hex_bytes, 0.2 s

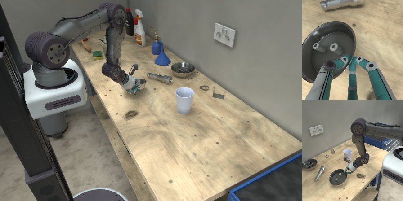R -96 637 999, 41 75 52, 38 37 -85, 0, tips 0 -10 124, 2 1 121, -5 3 121. Camera 711, -2 58 81, 100 3 0

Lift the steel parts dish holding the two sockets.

8027FA7FC8077FB805B92800800800800800800800800800
